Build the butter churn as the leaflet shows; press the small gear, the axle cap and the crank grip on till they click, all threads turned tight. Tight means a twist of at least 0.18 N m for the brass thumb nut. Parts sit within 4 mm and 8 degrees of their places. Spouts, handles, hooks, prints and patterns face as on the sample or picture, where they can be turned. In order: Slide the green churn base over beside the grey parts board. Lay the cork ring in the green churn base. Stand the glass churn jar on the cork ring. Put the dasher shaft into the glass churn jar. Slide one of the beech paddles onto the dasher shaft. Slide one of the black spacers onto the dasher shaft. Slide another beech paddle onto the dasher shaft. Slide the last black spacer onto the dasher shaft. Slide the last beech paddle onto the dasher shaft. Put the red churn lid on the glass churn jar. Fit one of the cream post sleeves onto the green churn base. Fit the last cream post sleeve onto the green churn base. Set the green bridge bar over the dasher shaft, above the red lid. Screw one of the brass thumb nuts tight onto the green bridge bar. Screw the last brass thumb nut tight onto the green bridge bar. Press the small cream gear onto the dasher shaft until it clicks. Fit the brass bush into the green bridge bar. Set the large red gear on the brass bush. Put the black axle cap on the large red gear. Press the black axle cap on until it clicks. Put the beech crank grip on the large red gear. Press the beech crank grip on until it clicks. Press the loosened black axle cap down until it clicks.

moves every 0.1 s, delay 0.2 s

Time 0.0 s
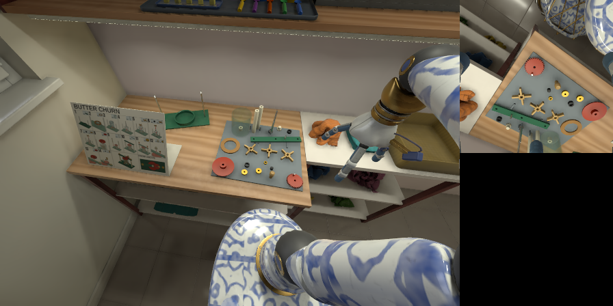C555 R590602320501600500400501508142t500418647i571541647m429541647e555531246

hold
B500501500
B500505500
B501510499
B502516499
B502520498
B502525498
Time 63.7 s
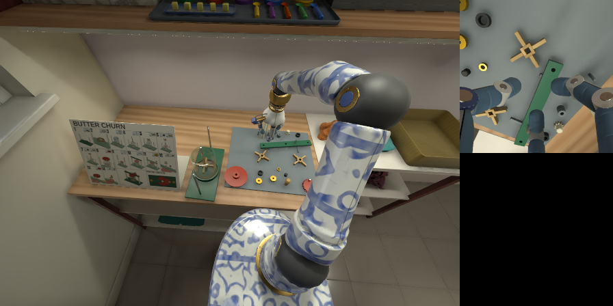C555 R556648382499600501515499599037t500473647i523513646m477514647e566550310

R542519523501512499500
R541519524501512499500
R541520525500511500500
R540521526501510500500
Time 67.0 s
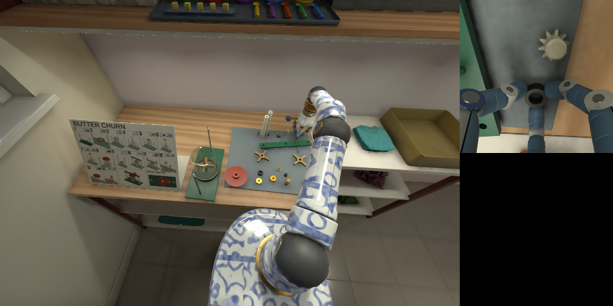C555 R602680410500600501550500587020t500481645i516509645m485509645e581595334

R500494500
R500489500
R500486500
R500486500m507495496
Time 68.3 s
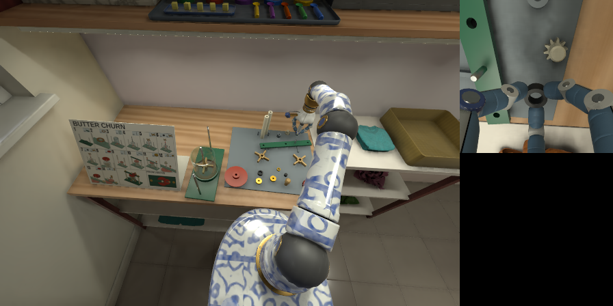C555 R594671405500600501546499589019t500481645i516508645m485508645e579580329

R456480474499482501500e488463480
R456481474499478501500e488468481
R455481475499475501500
R454480476499471501500
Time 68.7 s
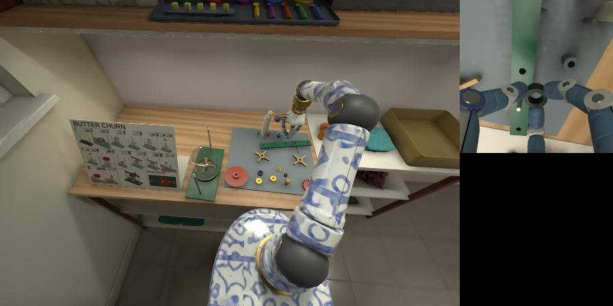C555 R578663395500600501525499597019t500481645i516508645m485508645e574562320

R454480478499468501500
R454481479499468501500
R454481479498469501500
R453481480498470501500
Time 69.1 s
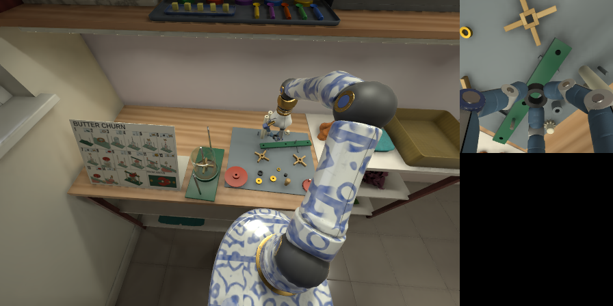C555 R557655384500600500481499598019t500481645i516508645m485508645e568552312

R452481481499472501500
R452481480499474500500
R453481479499476500500
R453481480499477501500e489493492
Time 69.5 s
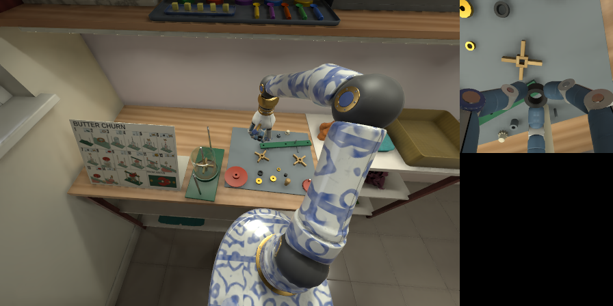C555 R533645374500600499436501577019t500481645i516508645m485508645e561546307

R453481480499477501500i491497497e490495494
R454481480499479500500e487496496
R454481480499482500500
R453481481500484501500
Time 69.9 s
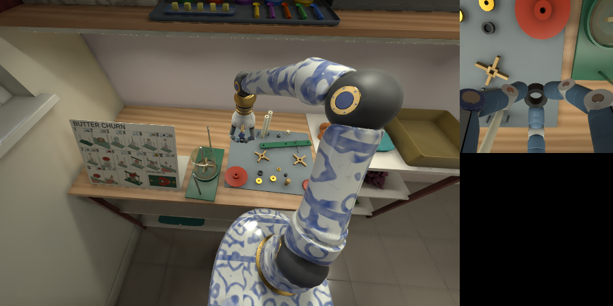C555 R515638366500600499416501554019t500481645i515508645m485508645e555543304

R453482481500487501500
R454482480499492500500
R455482481499495500500
R463485484
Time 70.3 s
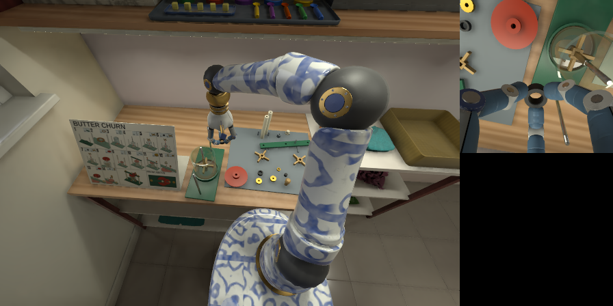C555 R494629358500600499406501533019t500481645i515509645m485508645e547542303

R474489488i492495496
R487494494500500501500
R496499499
R500500500
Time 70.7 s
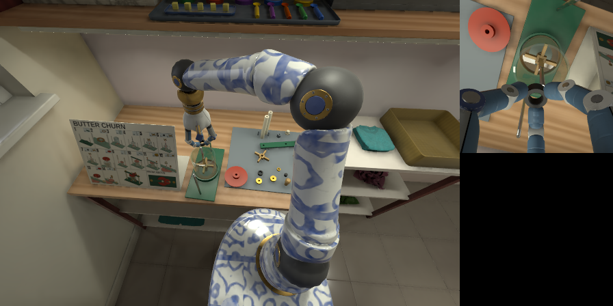C555 R479623351501600498405501531019t500481645i515508645m485508645e542543304

hold
R500501500
R500508503
R499514506
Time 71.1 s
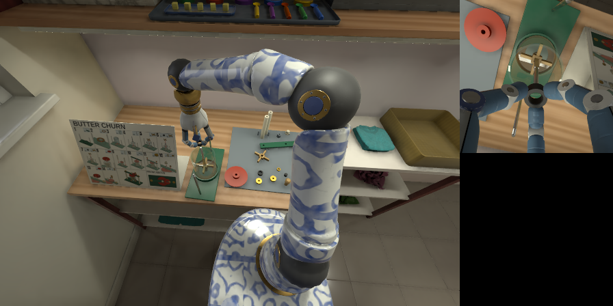C555 R479623351500600498405501531019t500481645i515508645m485508645e542543304

R499515507
R499514506
R499511504500500501500
R500509503
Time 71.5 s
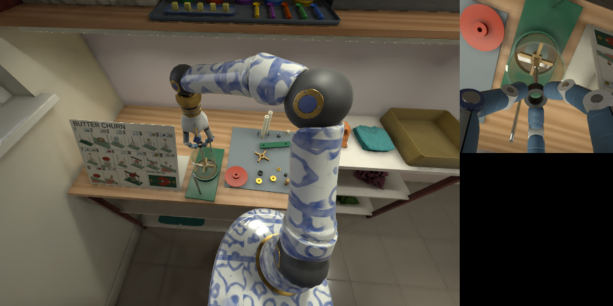C555 R478630354500600498405501530019t500481645i515508645m485508645e541545307

R501507502
R500506501
R500506500
R500506500
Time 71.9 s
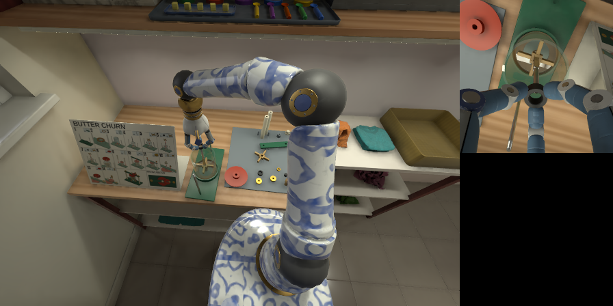C555 R478633355499600498405500531019t500481645i515508645m485508645e541547309

hold
hold
hold
R500508499e502504505
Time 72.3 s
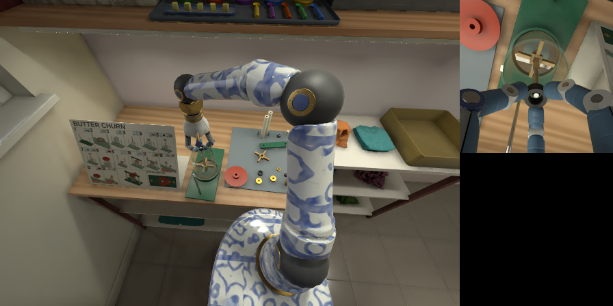C555 R478635355500600498405500531019t500481645i515508645m485508645e541547309

R500516499
R501520500
R501521500
R500521500
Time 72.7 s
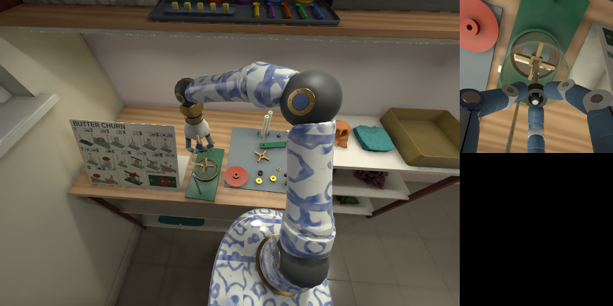C555 R478641354499600498405500531019t500481645i515508645m485508645e541549312

R500519500
R500515499
R500509499t500505499i494496497m506497498
R500504500t500502499i498499499m502499499
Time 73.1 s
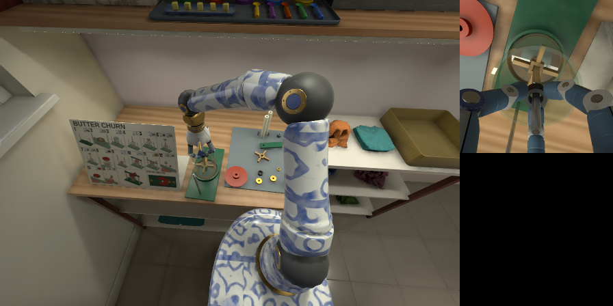C555 R478649354500600498405500530019t500481645i515508645m485508645e540551315

Rt500499500i500501500m499500500
R501500500499500500500i501501500m499500500
Rt500498500i502501500m499501500
Rt500498500i502501500m498501500
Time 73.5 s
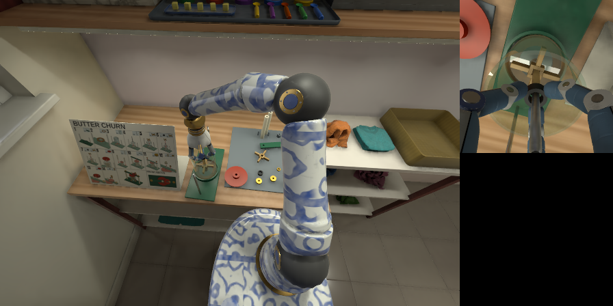C555 R478651354499600497405500530022t500480646i516509646m484509645e540552315

hold
Rt500498500i502501500m498501500
Ri503502500m497502500
Rt500498501i503502501m497502501
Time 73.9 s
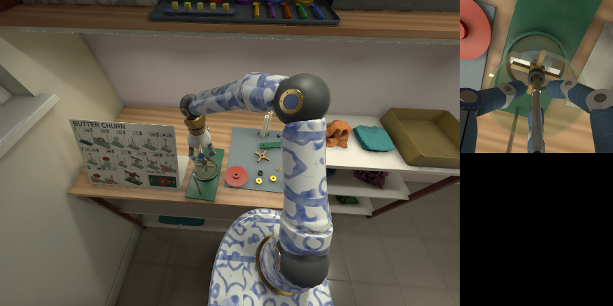C555 R478651354499600497405501531026t500478646i518510646m482510645e540552315

hold
hold
R500488500
R500476500
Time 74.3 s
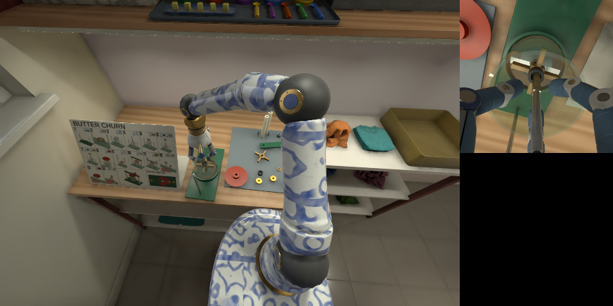C555 R478651354499600497405500531032t500476647i521512647m479512646e540552315

R500469500
R500467500
R502466500
R507469501500502500500t500498500i502501500m498502500
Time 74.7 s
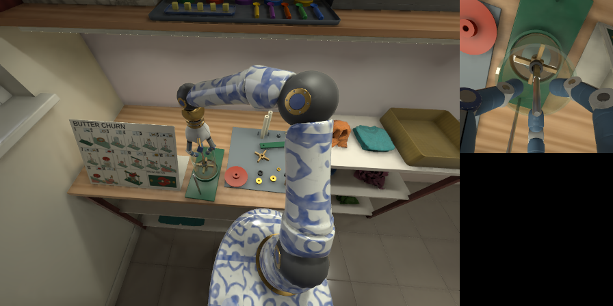C555 R478638354499600497405500531032t500476647i521512647m479512646e541548311

R523480502500510500500
R538492503500519500500t500498500
R547504503500524500500t500497500i503502500m497501500e520487481
R550513504500527500500e518490483
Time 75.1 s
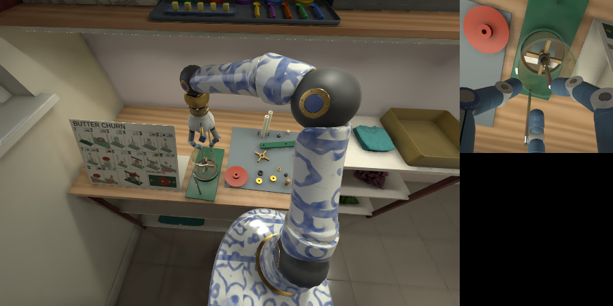C555 R491629356498600498413500549037t500474647i523513647m477514646e545542303

R551517505500526499500e514493485
R550519504500524499500t500498500i502501500m498501500e512495488
R549520505501523499500t500498500e512496491
R549520506501522499500t500498500
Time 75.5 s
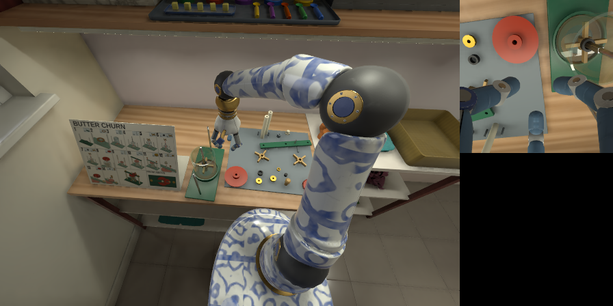C555 R510636357498600498435500576042t500471647i525515647m475514646e553539296

R550520506500521499500m499501500
R549520506500520500500
R549520506500519499500
R549520506500518499500t500498500i502501500m498501500
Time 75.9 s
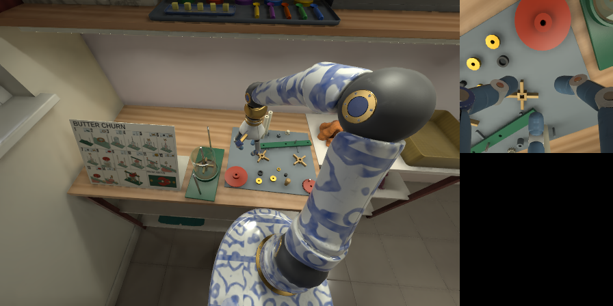C555 R533645360498600500463500593045t500469647i526515647m473515647e558539295

R549521506501517499500
R549520506501516499500i502501500
R549520505500515499500
R549520505500515499500
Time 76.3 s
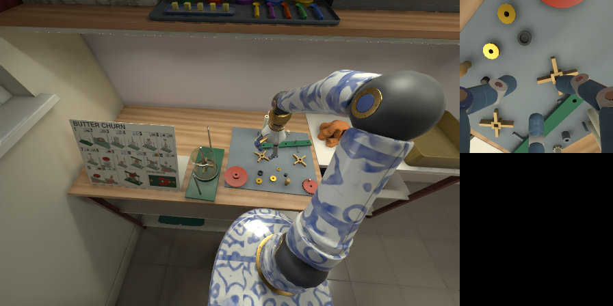C555 R557656363499600500492500600049t500467647i528516647m472516647e565542298

R549520506501513499500
R549520505501511499500e524514508
R549520505500509499500
R546520504500507499500
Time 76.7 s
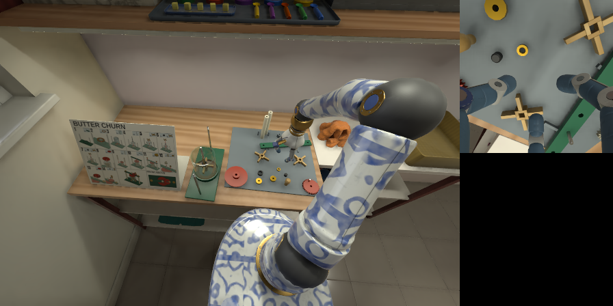C555 R580665365499600500511500599049t500467647i529516647m472516647e575548302

R535516503501504499500
R524511502501502500500
R512505501
hold
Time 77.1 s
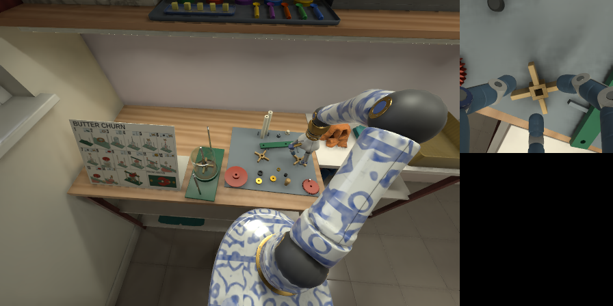C555 R593671366499600501517500599049t500467647i529516647m472516647e583554305

R499500500500500499500
R499500500
hold
R500501500
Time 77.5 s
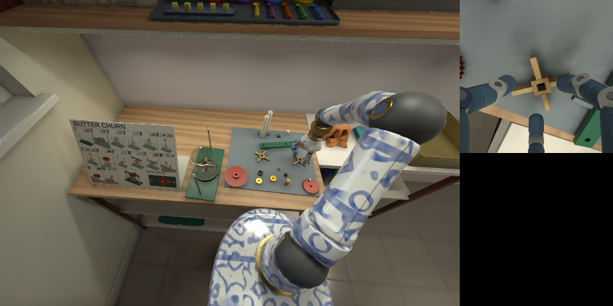C555 R594672366500600501517500599049t500467647i529516647m472516647e583554306

R500510500
R500518500
R500519500
R500515500
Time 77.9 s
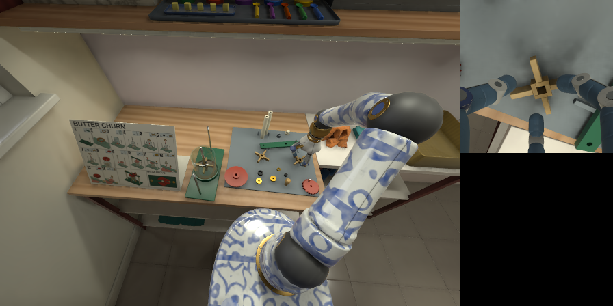C555 R594676366500600500517500599049t500467647i529516647m472516647e584556308

R500508500
hold
hold
Rt500504500i497499500m502499500
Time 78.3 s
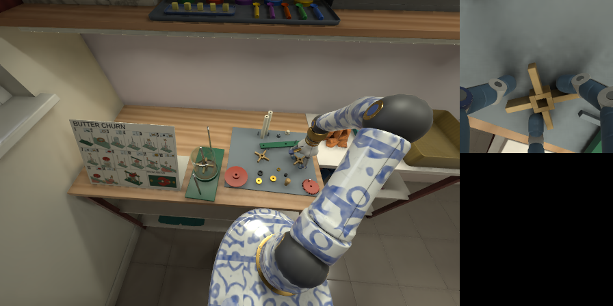C555 R594680366500600501517499599049t500467647i529516647m471516646e585559310

Rt500509500i493496500m507496500
Rt500513500i489494500m510494500
Rt500513500i489494500m510494500
R500500500t500506500i493496500m509495500
Rt500501499i498499499m502500499
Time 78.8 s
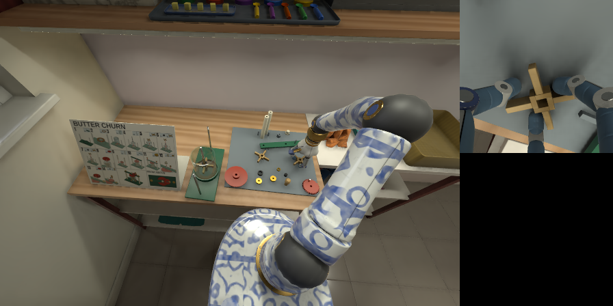C555 R594680366500600501517499599029t500480647i520511647m479511647e585558310

Rt500503497i493497496m507498496
Rt500508496i487494494m512495494
R500499500t500510496i485493493m515493493
R500494500t500508496
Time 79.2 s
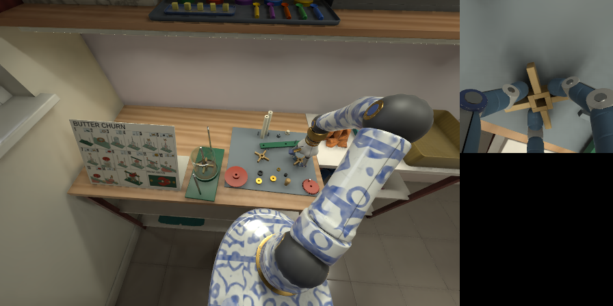C555 R594680366500600501517499599025t500483646i520510646m480510646e585558309

R500489500
R500486499
R500486499
R500491500
